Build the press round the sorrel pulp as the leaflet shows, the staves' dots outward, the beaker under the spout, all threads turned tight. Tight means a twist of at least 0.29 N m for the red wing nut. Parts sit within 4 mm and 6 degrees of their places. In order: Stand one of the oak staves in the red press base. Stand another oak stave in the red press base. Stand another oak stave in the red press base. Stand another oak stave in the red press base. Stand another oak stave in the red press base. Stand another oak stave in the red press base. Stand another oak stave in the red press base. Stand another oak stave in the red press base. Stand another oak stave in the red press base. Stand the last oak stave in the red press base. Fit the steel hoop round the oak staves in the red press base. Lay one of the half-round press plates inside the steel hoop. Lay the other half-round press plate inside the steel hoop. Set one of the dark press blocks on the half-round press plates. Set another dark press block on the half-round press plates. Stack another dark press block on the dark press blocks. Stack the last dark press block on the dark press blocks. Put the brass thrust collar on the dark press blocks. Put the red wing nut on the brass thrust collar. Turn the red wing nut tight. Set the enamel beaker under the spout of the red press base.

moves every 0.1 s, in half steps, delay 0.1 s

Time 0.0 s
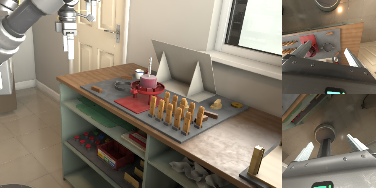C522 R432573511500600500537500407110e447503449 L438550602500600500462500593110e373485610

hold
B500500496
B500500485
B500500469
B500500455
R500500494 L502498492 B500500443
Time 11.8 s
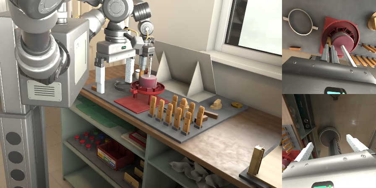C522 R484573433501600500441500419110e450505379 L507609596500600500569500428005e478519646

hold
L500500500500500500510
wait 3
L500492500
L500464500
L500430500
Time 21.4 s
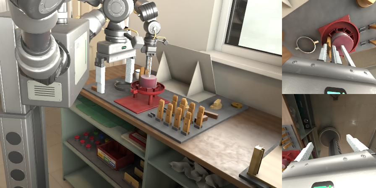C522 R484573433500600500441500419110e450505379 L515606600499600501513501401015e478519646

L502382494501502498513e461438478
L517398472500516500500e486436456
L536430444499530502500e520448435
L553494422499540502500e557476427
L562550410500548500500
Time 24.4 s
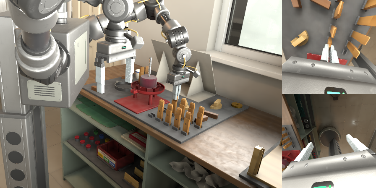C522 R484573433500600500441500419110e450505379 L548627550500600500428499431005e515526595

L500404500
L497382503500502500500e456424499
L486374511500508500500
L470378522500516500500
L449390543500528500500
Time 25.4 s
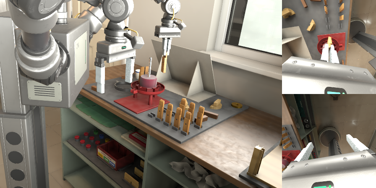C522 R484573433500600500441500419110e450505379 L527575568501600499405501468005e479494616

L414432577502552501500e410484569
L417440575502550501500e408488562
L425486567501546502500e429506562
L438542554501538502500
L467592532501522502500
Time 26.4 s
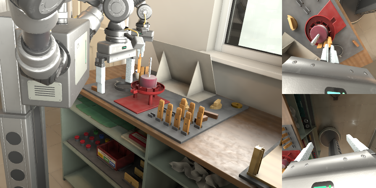C522 R485573433500600500441500419110e450505379 L503592589500600500402500518005e472508642

L498544499
L500520500
hold
hold
L500500500
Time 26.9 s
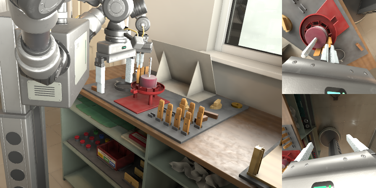C522 R484573433501600500441500419110e450505379 L503603589500600500402500518005e478514643

hold
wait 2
L500502500
L500506500
L500510500
L500512500
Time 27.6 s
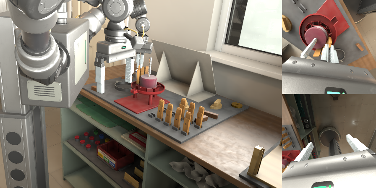C522 R484573433501600500441500419110e450505379 L503605589500600500402500518005e479515643

L500512500499502502500
L500512500
L500512500
L500510500
L500510500
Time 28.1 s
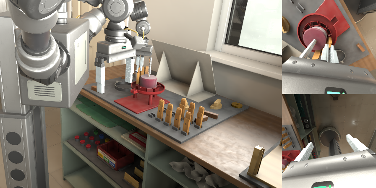C522 R484573433501600500441500419110e450505379 L503608589499600500402499519005e480516643

L498510499
L498508499
L500506500
L500506500500500500500
hold
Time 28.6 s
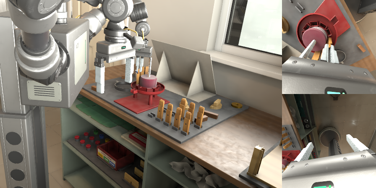C522 R484573433501600500441500419110e450505379 L503609589500600500402500519005e481517643

L502500501
hold
hold
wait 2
L500500500500500500510
hold
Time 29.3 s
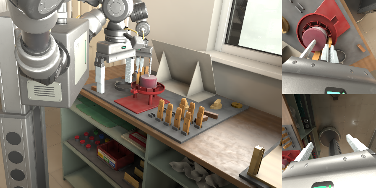C522 R484573433501600500441500419110e450505379 L503609589499600500402499519005e481517642

hold
hold
hold
hold
L500484500
L498452499
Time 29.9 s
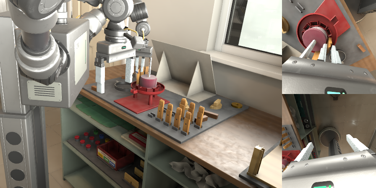C522 R484573433500600500441500419110e450505379 L503608589499600500402499519015e481517643

L498416499
L498386499e442442493
L507384483502492501513
L523410451502478501500
L538464422500464500500
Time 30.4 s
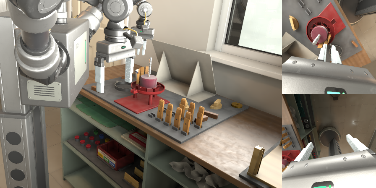C522 R484572434501600500441500419110e450505379 L505582585500600500401500511026e471503637

L550530404500454500500
L553570399500450500500e599510408
L552582397500450500500e601522401
L548582395498450499500e595534399
L548582395498450499500
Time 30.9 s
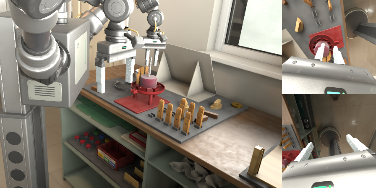C522 R484573433501600500441500419110e450505379 L518597558499600501405500467028e495505612

L550582396499450498500
L549582398499450498500
L540576414499458498500
L529566440498470499500
L517548465498482499500
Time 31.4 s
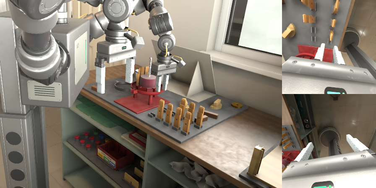C522 R485573433501600500441500419110e450505379 L530617535499600500425500433028e512520589

L506528487
L501512498
hold
L500502500
hold
hold
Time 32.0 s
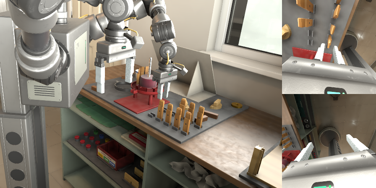C522 R484573433501600500441500419110e450505379 L531620533500600500428500431028e514523587

L500526500
L500548500e512526487
L500538500e510520488
L501514498501500498472
L500502500
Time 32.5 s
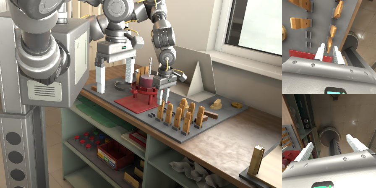C522 R485573433500600500441500419110e450505379 L531628533500600500428500431028e516527585

hold
hold
hold
hold
L500496500
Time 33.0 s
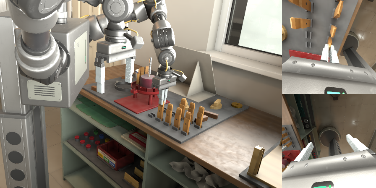C522 R484573433501600500441500419110e450505379 L531628533500600500428500431005e516527585

L500470500500498500500
L499438504500492500500
L496408520500470500500
L493396538500446500500
L493414552500426500500
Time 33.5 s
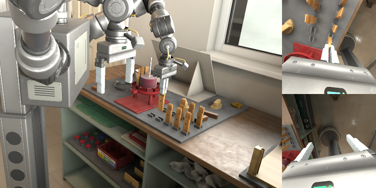C522 R484573433500600500441500419110e450505379 L530613536501600500439500421005e512520589

L493438558499412502500e468470557
L492458560499408502500e473480556
L494466563501408502500e474488557
L492470562502408501500
L492470560500408500500e466484550
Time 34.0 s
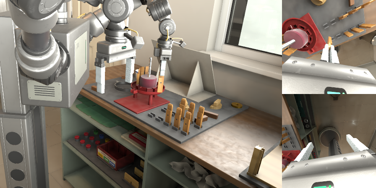C522 R484573433500600500441500419110e450505379 L528598552500600500516500401005e504512605

L492468560500408500500e459474546
L492468560500408500500e463482545
L490468560500408500500e463484545
L492470560500408500500e457478539
L492470560499406502500e457482537
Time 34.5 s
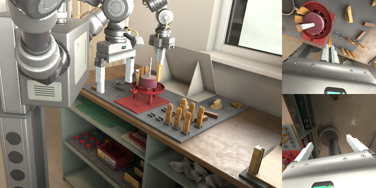C522 R484573433501600500441500419110e450505379 L526590568501600500585499448005e494508619

L492470560500406500500e456484535
L492470560502408501500e455482530
L492468560500408500500e459488532
L492470560500410500500e462496535
L492474560500408500500e458488527
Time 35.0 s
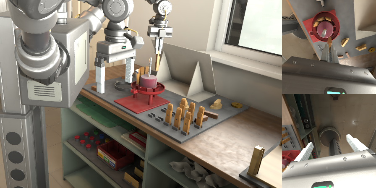C522 R484573433501600500441500419110e450505379 L524582584501600500595499532005e482503628

L492490560499408502500e463494526
L493512557500414500500e478512533
L496560543500436500500
L497602524502464501500
L499604510500486500500
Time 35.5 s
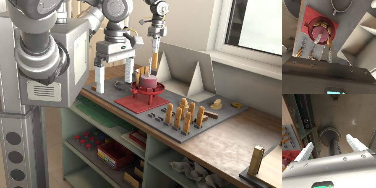C522 R484573433501600500441500419110e450505379 L522588598500600500551500586005e475506638

L501582502500496500500
L500548500
L499520498
L499504498
hold
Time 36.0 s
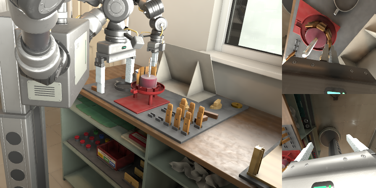C522 R484573433501600500441500419110e450505379 L522603598500600500547499588005e481516642

hold
hold
hold
L500500500
L499504502
L499510502
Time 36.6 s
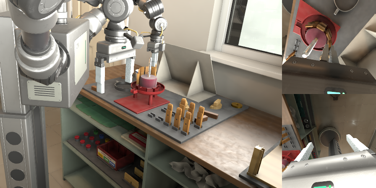C522 R484573433501600500441500419110e450505379 L522603599500600500547500588005e482517642

L499512502
L499512502
L500512500
L500510500
L500510500
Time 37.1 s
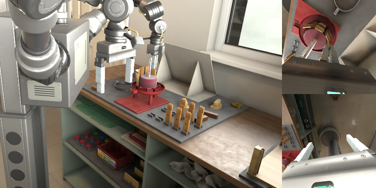C522 R484573433501600500441500419110e450505379 L522607599500600501547500588005e482518642

L500512500
L500512500
L500510500
L498506499
hold
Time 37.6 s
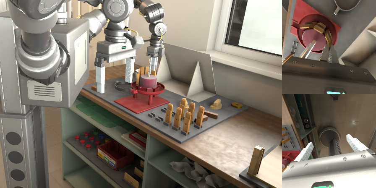C522 R484573433501600500441500419110e450505379 L522609599500600501547499588005e484520642

hold
hold
L500500500500500500500
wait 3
L500500500500500500510
hold
hold
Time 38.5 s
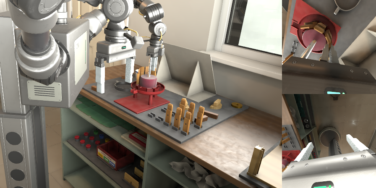C522 R484573433501600500441500419110e450505379 L522609599501600501547499588007e484520642

hold
L500490500
L500462500
L501430496
L507400485500502500500
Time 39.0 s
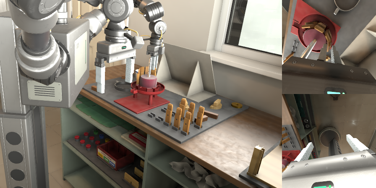C522 R484573433500600500441500419110e450505379 L522606599501600501547499588015e482518642

L519398464500506500513e490440455
L541438427500512500500e526450426
L560488397500516500500e564474406
L570522385499518502500e581496397
L571534383499518502500
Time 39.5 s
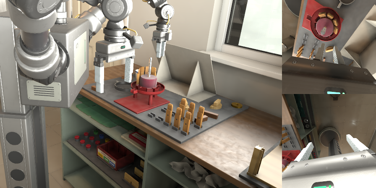C522 R484572433501600500441500419110e450505379 L530588585501600500554499584028e486506628

L567538387500516500500
L566538386499516498500
L566540386499518498500e558530384
L561550393498518499500e550536388
L551578413498514499500e548554410
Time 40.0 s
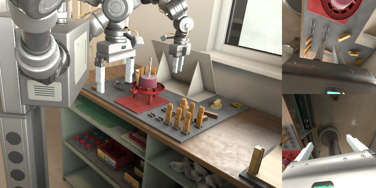C522 R484573433501600500441500419110e450505379 L550598551500600500568500573028e508514591

L536594444499508498500
L518592474
L506570495
L499542502
L498518499
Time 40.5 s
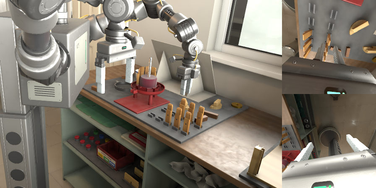C522 R484573433501600500441500419110e450505379 L557619541500600500572500570028e516527584

hold
L500502500
hold
hold
hold
